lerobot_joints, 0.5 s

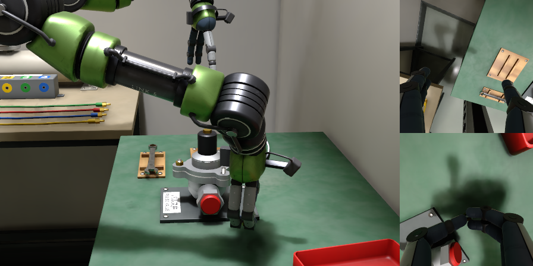R joints 10 6 67 42 -71 86, 494 -225 28, 0 0 -100, -34 -94 0, 0, tips 0 -8 128, 12 8 130, -12 8 131. L joints 26 3 99 41 -106 90, 459 324 193, 0 -1 -100, 26 -97 1, 126, tips 0 75 145, 12 -73 147, -12 -74 147. Torso joints 815. Base. Camera 366 -1021 457, 6 95 -32, 100 -6 0
{"right_j1.pos": 10.4, "right_j2.pos": 6.3, "right_j3.pos": 66.6, "right_j4.pos": 42.4, "right_j5.pos": -70.7, "right_j6.pos": 85.8, "right_grip.pos": 0, "right_thumb_x.pos": 0.0, "right_thumb_y.pos": -7.6, "right_thumb_z.pos": 128.0, "right_index_x.pos": 11.5, "right_index_y.pos": 8.2, "right_index_z.pos": 130.4, "right_middle_x.pos": -11.5, "right_middle_y.pos": 8.3, "right_middle_z.pos": 130.8, "left_j1.pos": 25.7, "left_j2.pos": 2.6, "left_j3.pos": 99.0, "left_j4.pos": 41.4, "left_j5.pos": -105.7, "left_j6.pos": 89.7, "left_grip.pos": 100, "left_thumb_x.pos": 0.0, "left_thumb_y.pos": 75.5, "left_thumb_z.pos": 145.4, "left_index_x.pos": 11.5, "left_index_y.pos": -73.4, "left_index_z.pos": 146.9, "left_middle_x.pos": -11.5, "left_middle_y.pos": -73.6, "left_middle_z.pos": 147.0, "t1.pos": 815.5, "forward.pos": 0.0, "left.pos": 0.0, "turn_left.pos": 0.0}

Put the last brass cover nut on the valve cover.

{"right_j1.pos": 10.4, "right_j2.pos": 3.7, "right_j3.pos": 77.6, "right_j4.pos": 40.8, "right_j5.pos": -77.0, "right_j6.pos": 91.6, "right_grip.pos": 0, "right_thumb_x.pos": 0.0, "right_thumb_y.pos": -0.1, "right_thumb_z.pos": 123.4, "right_index_x.pos": 11.5, "right_index_y.pos": 1.7, "right_index_z.pos": 126.8, "right_middle_x.pos": -11.5, "right_middle_y.pos": 1.3, "right_middle_z.pos": 126.8, "left_j1.pos": 25.7, "left_j2.pos": 2.6, "left_j3.pos": 99.1, "left_j4.pos": 41.4, "left_j5.pos": -105.7, "left_j6.pos": 89.6, "left_grip.pos": 100, "left_thumb_x.pos": 0.0, "left_thumb_y.pos": 75.4, "left_thumb_z.pos": 145.4, "left_index_x.pos": 11.5, "left_index_y.pos": -73.8, "left_index_z.pos": 146.8, "left_middle_x.pos": -11.5, "left_middle_y.pos": -73.4, "left_middle_z.pos": 147.2, "t1.pos": 815.5, "forward.pos": 0.1, "left.pos": 0.0, "turn_left.pos": 0.0}
